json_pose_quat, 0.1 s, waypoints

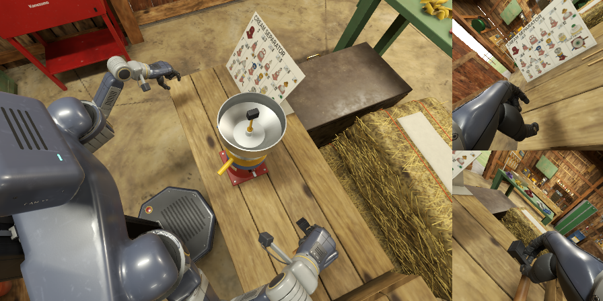R 422 -401 217, 26 0 -97, 97 0 26, 6, tips 14 35 125, 24 56 125, 6 56 125, -10 43 56, -22 42 51. L 423 398 146, 26 0 -97, -97 0 -26, 28, tips 15 -17 125, 15 -77 126, 6 -43 74, -10 -41 66, -21 -39 59. Base. Camera 229 -263 864, 23 32 -92, 80 -60 -1
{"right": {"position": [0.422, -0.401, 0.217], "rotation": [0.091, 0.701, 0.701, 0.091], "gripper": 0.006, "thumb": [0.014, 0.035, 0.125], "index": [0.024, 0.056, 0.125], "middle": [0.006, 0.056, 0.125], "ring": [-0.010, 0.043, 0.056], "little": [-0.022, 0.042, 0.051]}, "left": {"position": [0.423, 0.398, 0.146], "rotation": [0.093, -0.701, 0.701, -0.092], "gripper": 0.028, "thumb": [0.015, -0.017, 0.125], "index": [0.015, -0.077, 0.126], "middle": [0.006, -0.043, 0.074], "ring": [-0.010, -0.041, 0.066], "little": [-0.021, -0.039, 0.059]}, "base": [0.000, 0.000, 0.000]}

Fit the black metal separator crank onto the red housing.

{"right": {"position": [0.423, -0.399, 0.218], "rotation": [0.091, 0.701, 0.702, 0.090], "gripper": 0.000, "thumb": [0.014, 0.049, 0.120], "index": [0.023, 0.051, 0.123], "middle": [0.006, 0.050, 0.122]}, "left": {"position": [0.423, 0.399, 0.146], "rotation": [0.091, -0.701, 0.701, -0.094], "thumb": [0.015, -0.018, 0.125], "index": [0.015, -0.076, 0.126]}, "base": [-0.004, -0.010, 0.038]}
